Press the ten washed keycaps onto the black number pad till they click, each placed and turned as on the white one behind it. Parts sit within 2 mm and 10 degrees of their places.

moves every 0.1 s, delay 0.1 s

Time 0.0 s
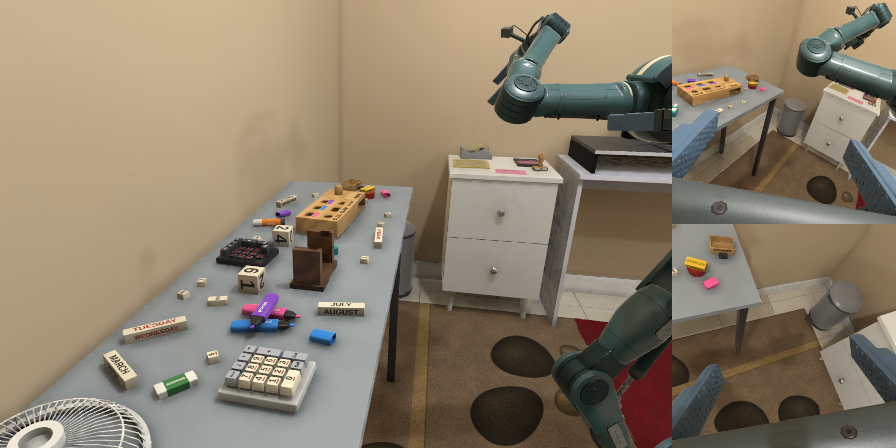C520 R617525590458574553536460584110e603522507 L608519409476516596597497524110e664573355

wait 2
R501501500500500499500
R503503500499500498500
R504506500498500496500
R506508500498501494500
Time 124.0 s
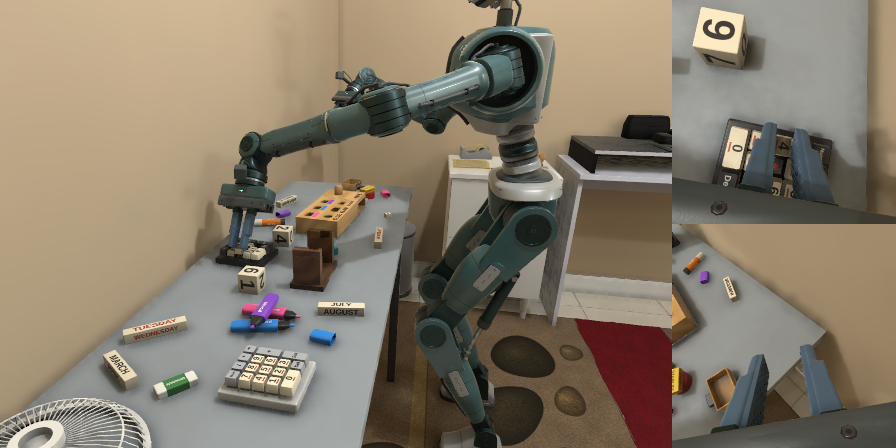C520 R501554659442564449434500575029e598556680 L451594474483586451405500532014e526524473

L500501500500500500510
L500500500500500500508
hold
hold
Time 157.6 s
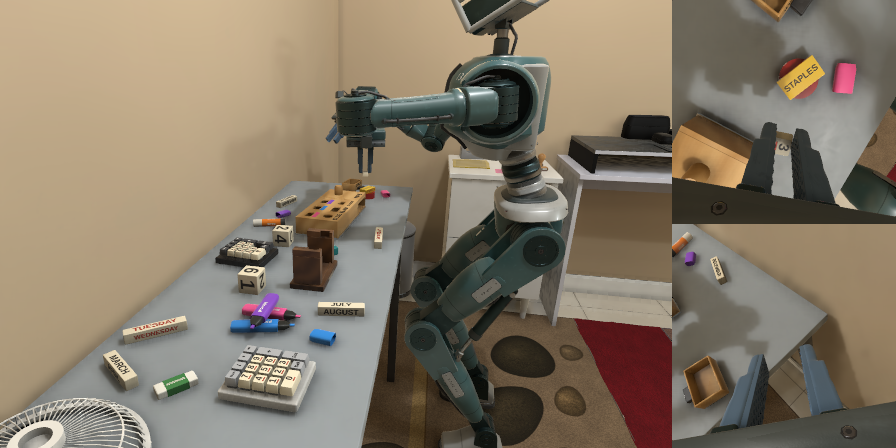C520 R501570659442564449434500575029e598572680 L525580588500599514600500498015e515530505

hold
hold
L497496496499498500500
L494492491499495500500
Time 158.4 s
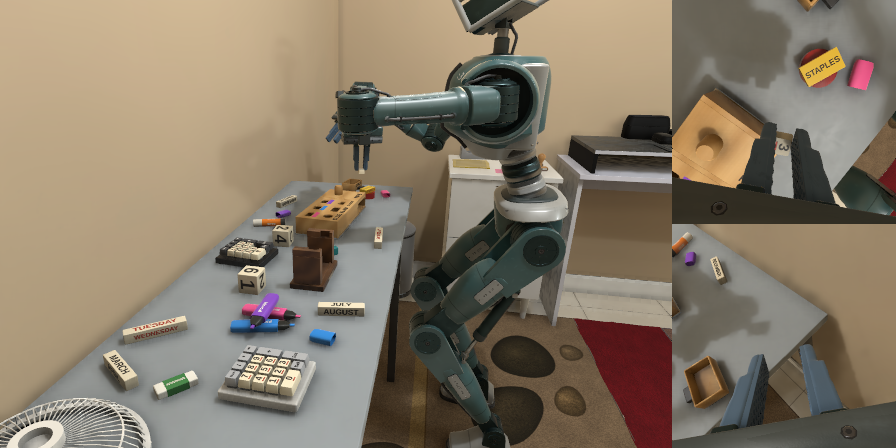C520 R501571659442564449434500575029e598572680 L520577580497599514598500520015e516528498

L486498477500482500500
L485499477499482500500
L485499477499482500500
L485499477499482501500
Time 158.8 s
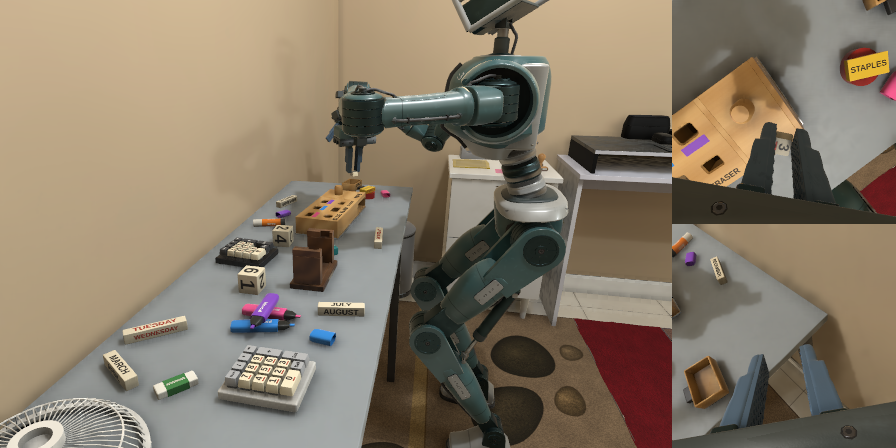C520 R501571659442564449434500575029e598572680 L514577570494599512589500546015e518527488

L485500476500481501500
L485500476500481500500
L485500476500482500500
L484501475499482500500
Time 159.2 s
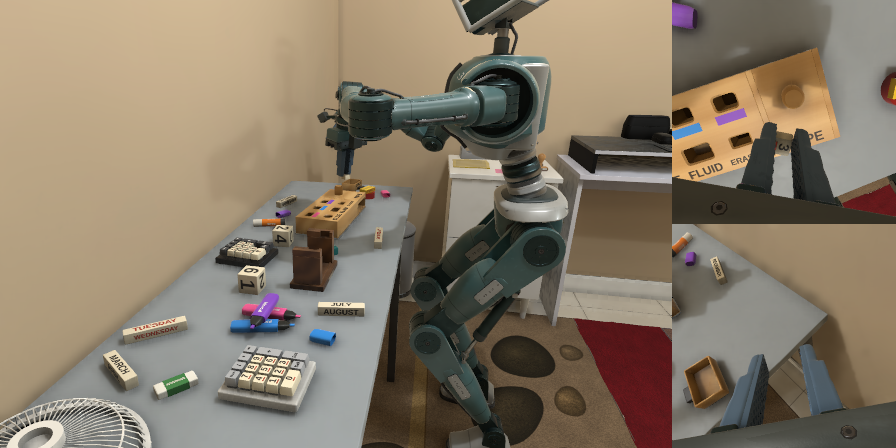C520 R501571659442564449434500575029e598572680 L507576559490599510572500570015e521527479

L484501475499482500500
L484500475500481500500
L484500475500481500500
L484501475499482500500
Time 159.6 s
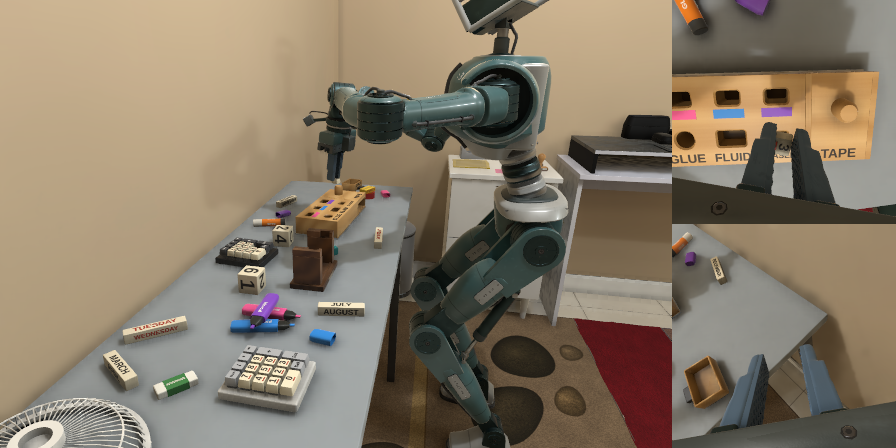C520 R501571659442564449434500575029e598572680 L499577548488599507549500587015e525527472

L484501475499482501500
L484500475500482501500
L484500475500482500500
L485501475500482500500e508497489
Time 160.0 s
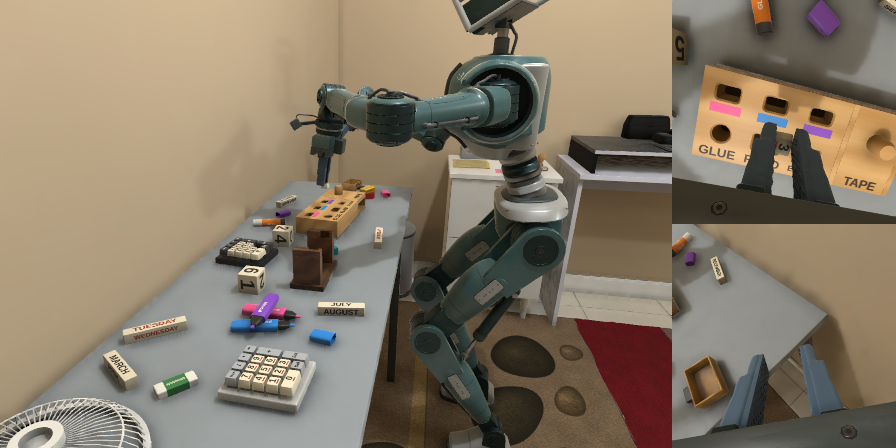C520 R501571659442564449434500575029e598572680 L492577536486599503523500597015e529527466

L484501475500481500500e508496489
L484500475500481501500
L485500476499482500500
L485500476499482500500
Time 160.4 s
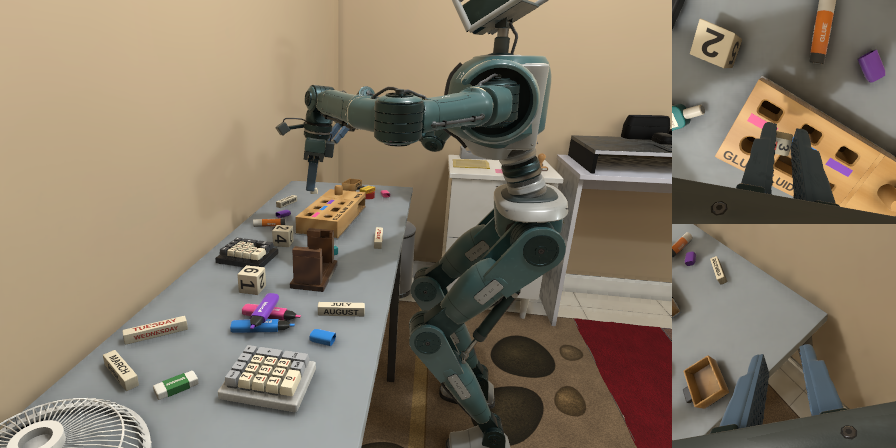C520 R501571659442564449434500575029e598572680 L485577525486599499494500600015e532526462

L485501476500482500500
L485501476500482501500
L485501476499482501500
L485501476499481500500
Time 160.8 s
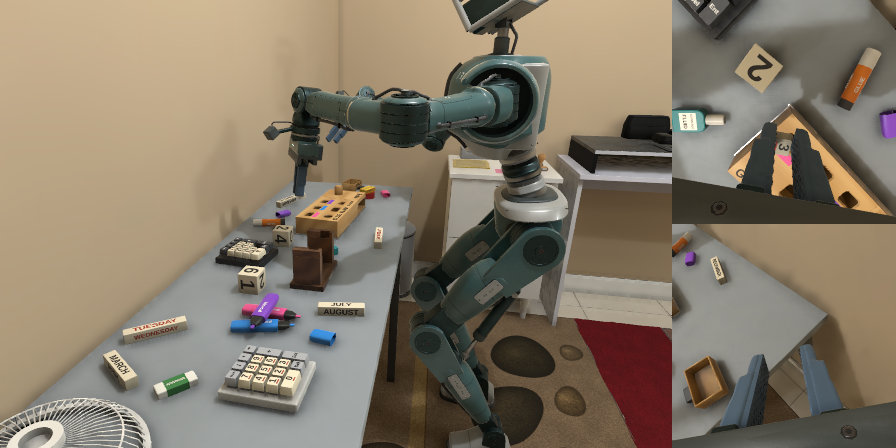C520 R501571659442564449434500575029e598572680 L478577515486599495466500594015e534526460

L485501476500481500500
L485501477500482500500
L485501477500482500500
L485501478499482501500
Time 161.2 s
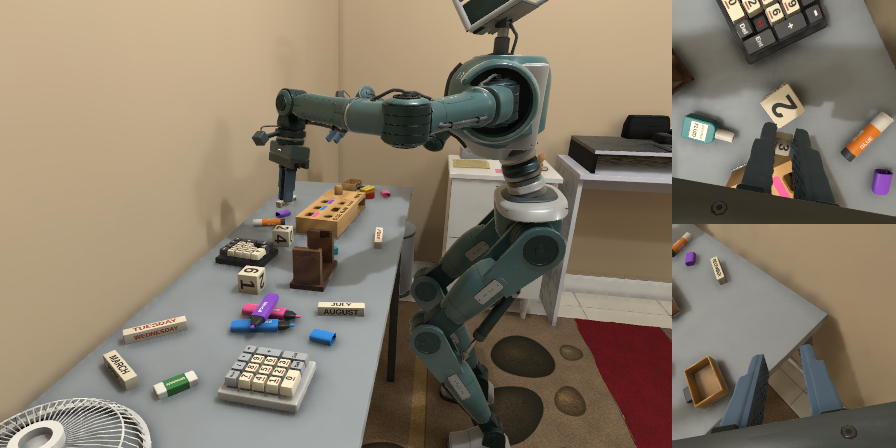C520 R501571659442564449434500575029e598572680 L472578504489599491441500581015e534527459

L486502478499481501500
L487502478500481500500
L487502479500482500500
L487502480500482501500
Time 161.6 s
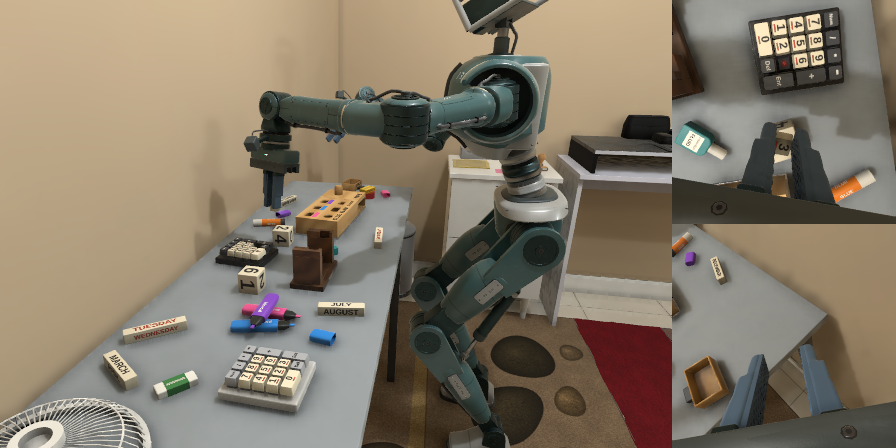C520 R501571659442564449434500575029e598572680 L465579494492599488420500560015e533527460

L488502482500483501500
L489502484499485500500
L491502487499487500500
L494502490500490500500
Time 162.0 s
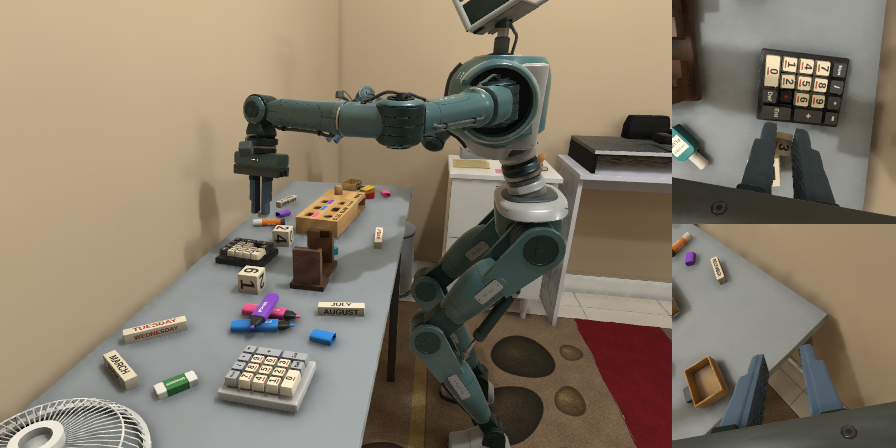C520 R501571659442564449434500575029e598572680 L461579487494599486408500539015e531527462

L496502494500494500500
L498501496500496500500
L499501498
hold
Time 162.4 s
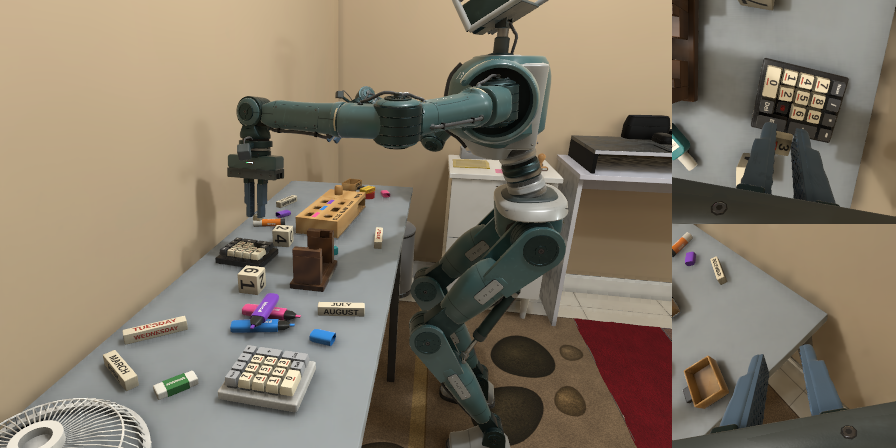C520 R501571659442564449434500575029e598572680 L459580485495599486405500533015e531528463

hold
hold
L499508495
L498516490
L498521490e501503499
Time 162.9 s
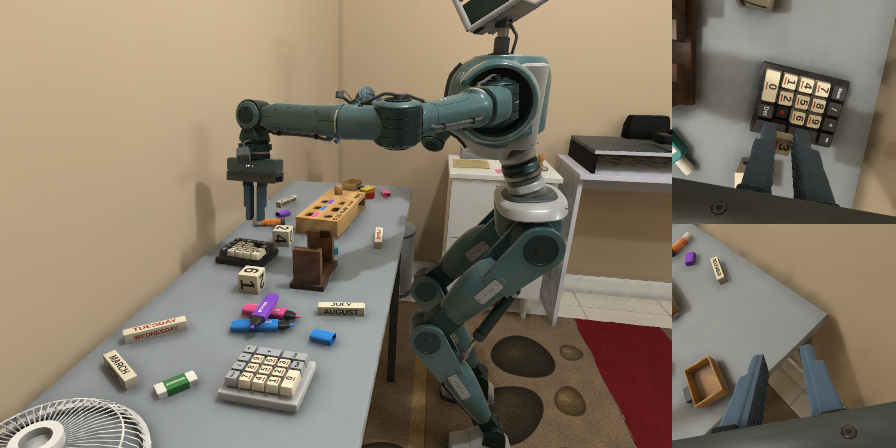C520 R501571659442564449434500575029e598572680 L459584483496599486406500533015e531529463

L498523493
L499520496
L500516498
L500510500
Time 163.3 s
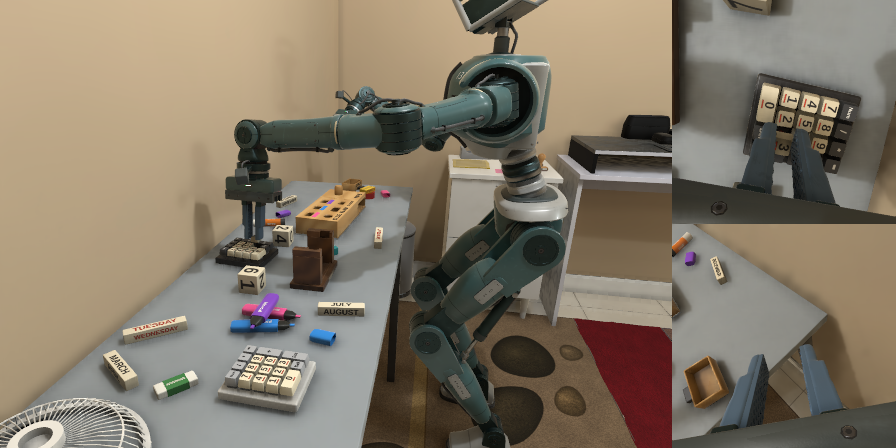C520 R501571659442564449434500575029e598572680 L458592481496599486406500533015e531531463

L500506500
L500503500
L500501500500499500500
L500500500
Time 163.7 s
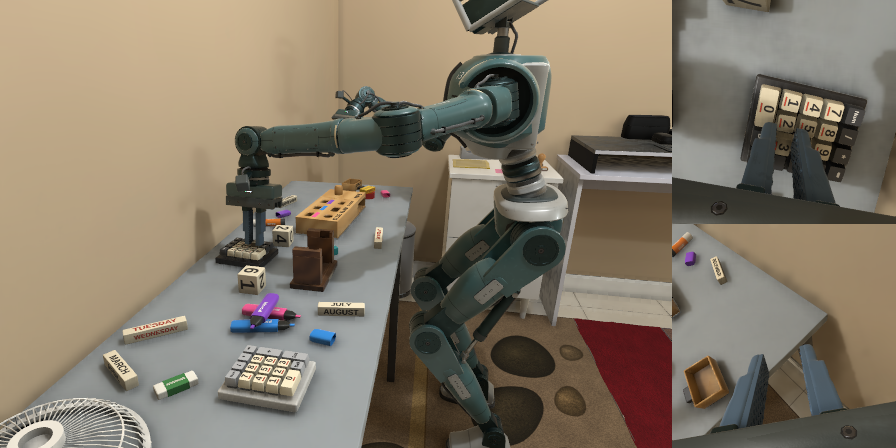C520 R501571659442564449434500575029e598572680 L458594481495599486405500532015e531532463

hold
hold
L500502500
L501503501
hold
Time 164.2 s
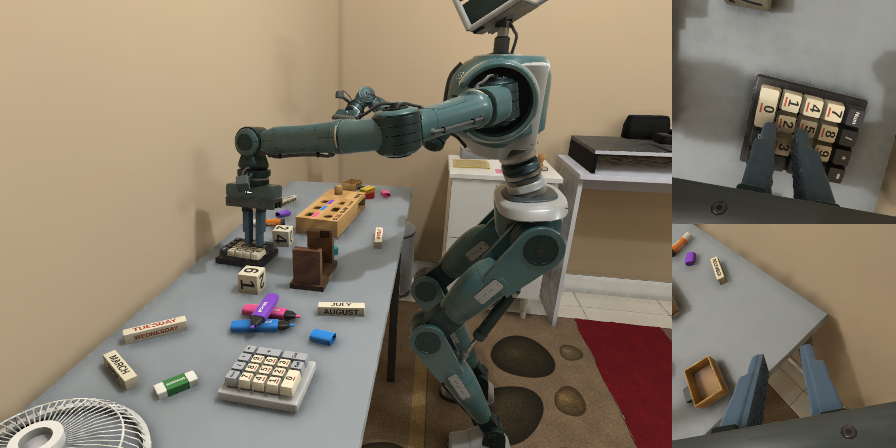C520 R501571659442564449434500575029e598572680 L458595481495599486405500532015e531532463

L500501500500500500510
L500501500500500500508
hold
L500500500
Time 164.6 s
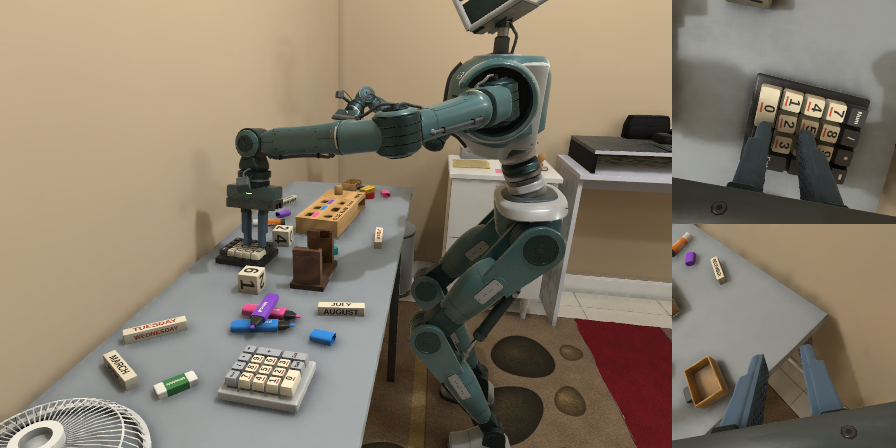C520 R501571659442564449434500575029e598572680 L459595481495599486405500532023e531532463

hold
L500498500
L500496500
L500496500
L500497500
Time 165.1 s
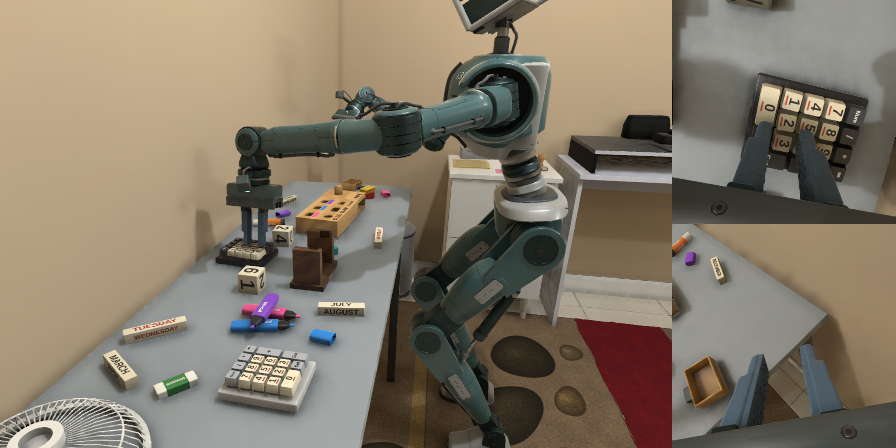C520 R501571659442564449434500575029e598572680 L459594481495599486405500532023e531532463

hold
hold
hold
L500500500500500500477
L499501499
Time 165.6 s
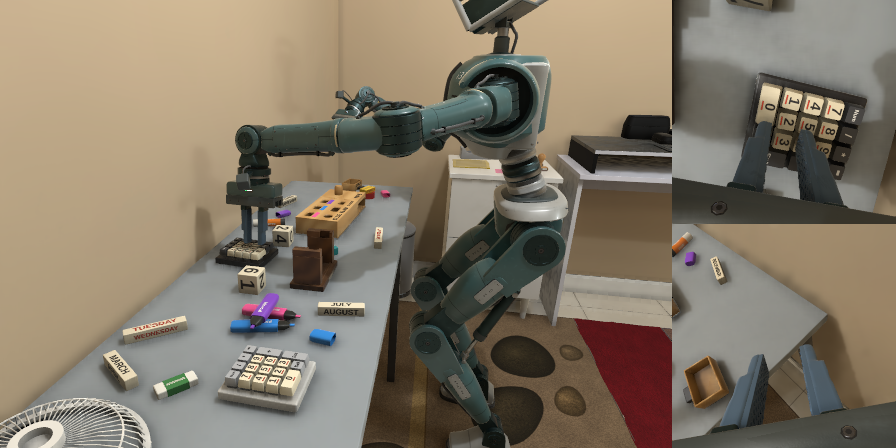C520 R501571659442564449434500575029e598572680 L459594481495599486405500532018e531532463

hold
hold
hold
hold
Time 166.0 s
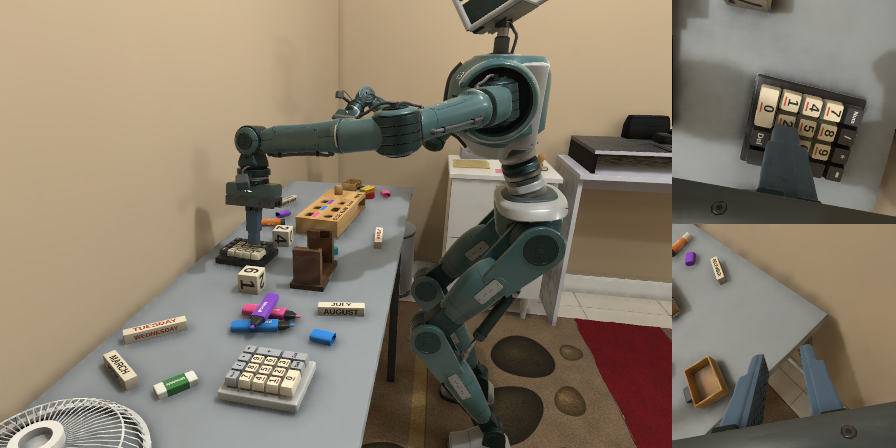C520 R501571659442564449434500575029e598572680 L458594481495599486405500532000e531532463

hold
L500502500
L500505500
L501510500
L501513500
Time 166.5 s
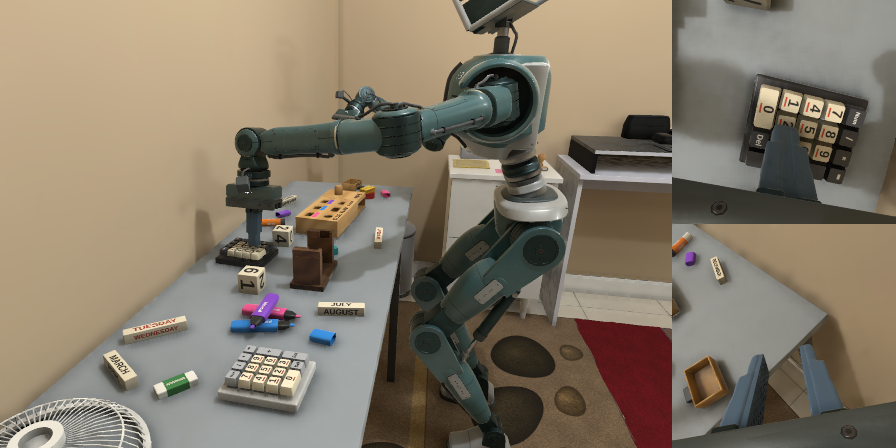C520 R501571659442564449434500575029e598572680 L458595481495599486405500532000e531532464

L501518500
L500520500
hold
hold
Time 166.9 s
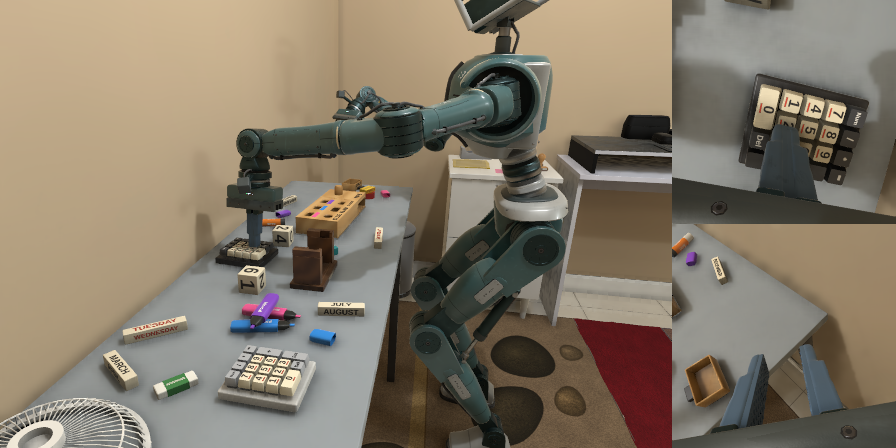C520 R502570659442564449434500575029e598572680 L458595481494599486405499532000e531533464

hold
L501520500
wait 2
L500509500
L500498500
L500489500
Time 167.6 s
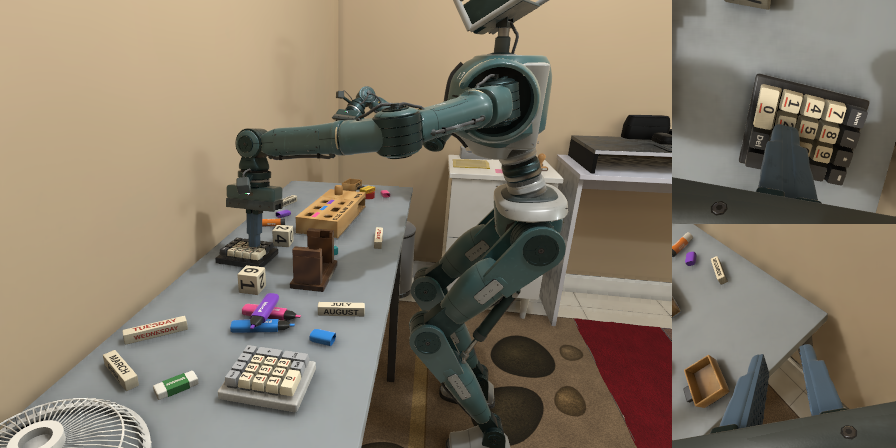C520 R501571659443564449434500575029e598572680 L458595481496599486405501532000e531532464

L500480500500500501540
L499473500500500501540
L498468499500500500540
L496466497500500500540
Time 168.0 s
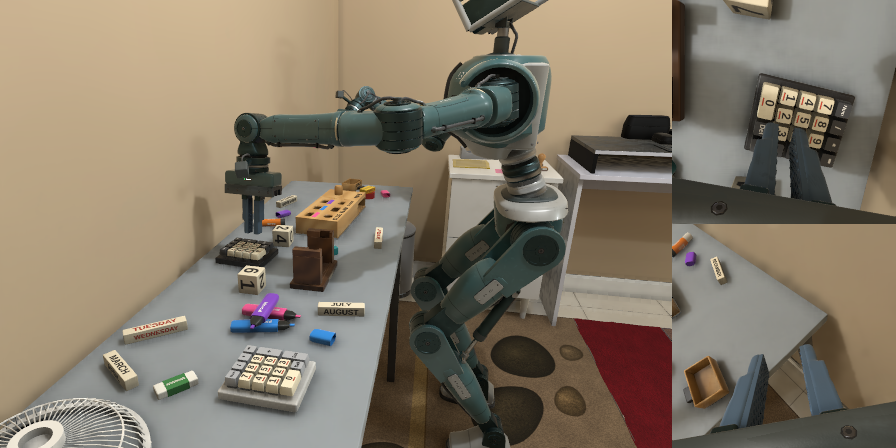C520 R501571659442564449434500575029e598572680 L458584481495599486405500532021e531528463

L494467495499500500540
L492474494500500500540
L492481494500500500540
L494488495500500500540
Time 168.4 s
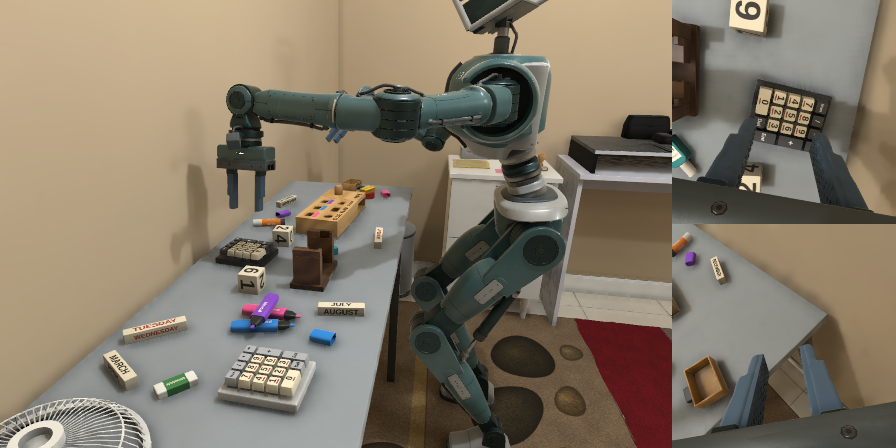C520 R501571659442564449434500575029e598572680 L455572478495599486405500532057e530524465

L496493498500500500540
L498497499500500500540
L500499500500500500535
L500500500
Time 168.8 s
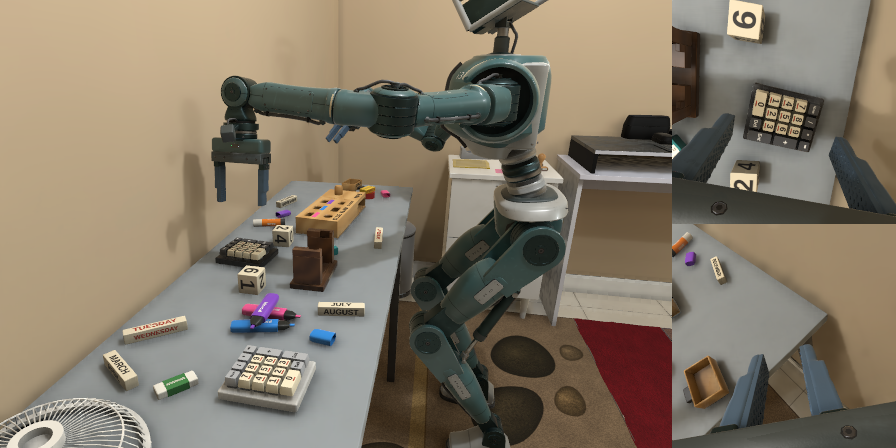C520 R501571659442564449434500575029e598572680 L454570478495599486405500532093e529523466

hold
hold
hold
hold
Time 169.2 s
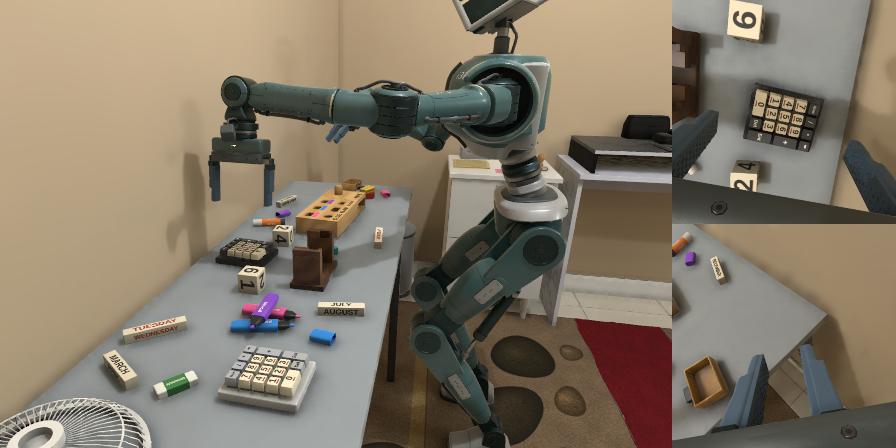C520 R501571659442564449434500575029e598572680 L454570478495599486405500532110e529523466

hold
hold
hold
hold
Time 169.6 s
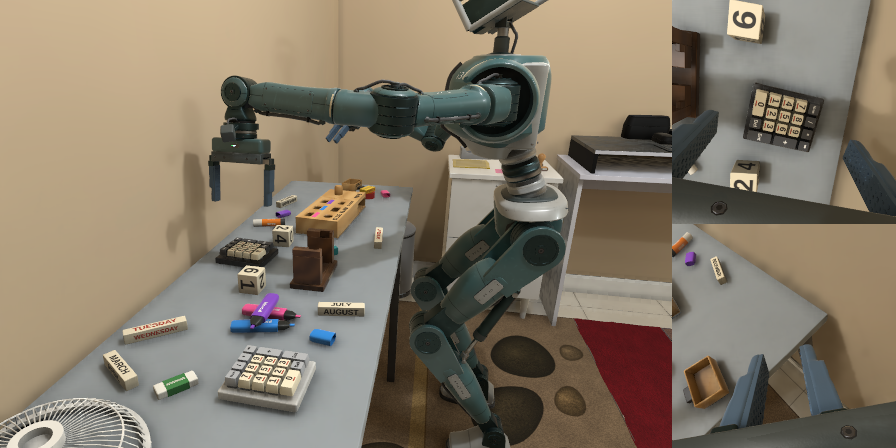C520 R501571659442564449434500575029e598572680 L454570478495599486405500532110e529523466

hold
hold
hold
hold
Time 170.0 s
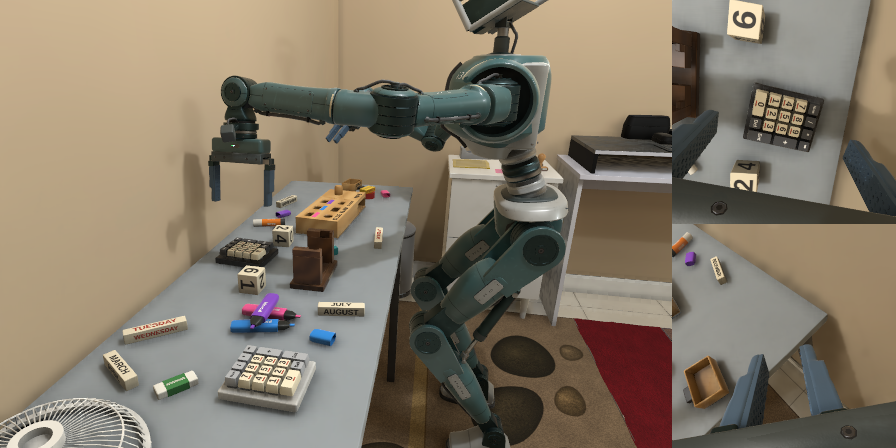C520 R501571659442564449434500575029e598572680 L454570478495599486405500532110e529523466

done
